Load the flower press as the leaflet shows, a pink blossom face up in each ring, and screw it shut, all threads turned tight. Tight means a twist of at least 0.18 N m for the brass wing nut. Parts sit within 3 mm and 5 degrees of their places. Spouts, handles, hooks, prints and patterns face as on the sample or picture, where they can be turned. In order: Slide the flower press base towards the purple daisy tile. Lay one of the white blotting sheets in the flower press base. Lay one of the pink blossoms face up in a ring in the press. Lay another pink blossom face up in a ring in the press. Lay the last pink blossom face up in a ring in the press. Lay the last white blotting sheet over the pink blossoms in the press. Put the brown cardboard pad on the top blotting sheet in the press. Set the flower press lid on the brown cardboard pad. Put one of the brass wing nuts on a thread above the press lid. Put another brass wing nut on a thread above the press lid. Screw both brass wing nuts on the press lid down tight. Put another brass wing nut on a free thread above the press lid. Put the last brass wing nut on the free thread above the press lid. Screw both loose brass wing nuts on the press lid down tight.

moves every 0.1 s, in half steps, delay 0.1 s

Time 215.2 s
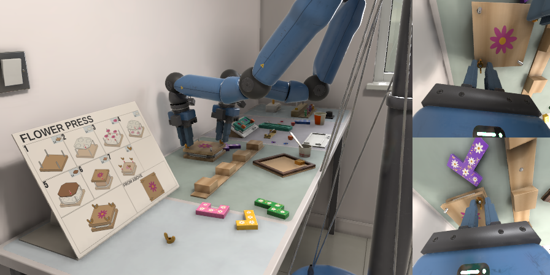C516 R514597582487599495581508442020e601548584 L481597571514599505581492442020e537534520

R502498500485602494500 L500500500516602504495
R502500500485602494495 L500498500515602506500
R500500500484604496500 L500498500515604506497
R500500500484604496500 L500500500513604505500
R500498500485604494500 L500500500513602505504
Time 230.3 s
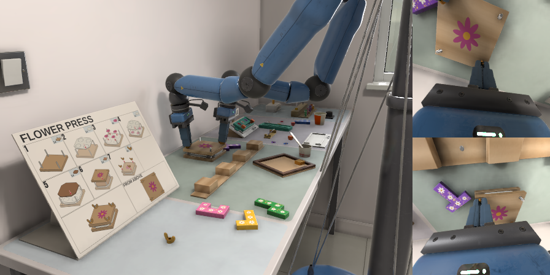C516 R514598583486599495463490408006e602549584 L481598572514599505464510407005e536534521

R500500502498514500500 L502500500502512500500
hold
hold
R498500501497524497500 L502500499504526501500
R498500501493548496500 L502500499508548502500
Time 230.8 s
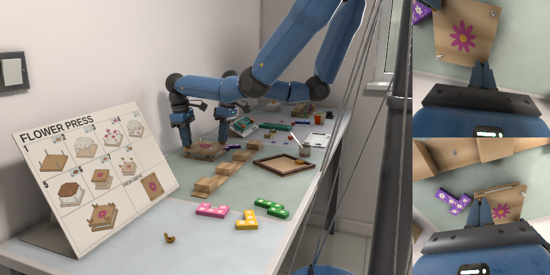C516 R514598583486599495454489412005e602549584 L481598572514599505456511411005e536534521

R498500501492556498500 L502500499508556502500
R500500502492552498500 L502500499508552502500
R500500502494534499500 L502500499504534501500
L502500499502514500500
hold
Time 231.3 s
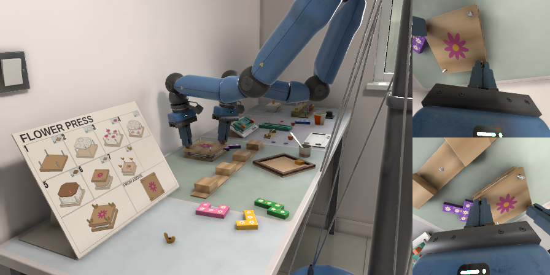C516 R514598582486599495424486437006e602549584 L481598572514599505424514436005e536533521

R500500502500504500500
hold
hold
R498500501496526499500 L502500499504524501500
R497500503492548498500 L502500499508548502500
R499500504492556498500 L503502497508556502500
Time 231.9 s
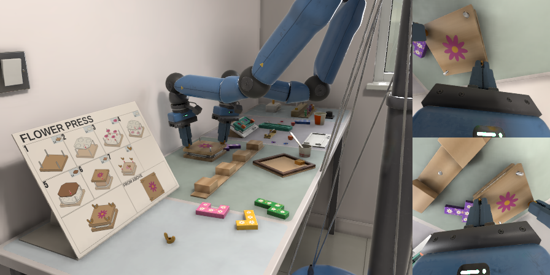C516 R514598582486599495416486448006e602549584 L481598572513599505417514446006e536534521

R499500504492554498500 L503502497506554501500
R499502504494536499500 L503502497504536499500
hold
R499502504 L503502497500504498505
hold
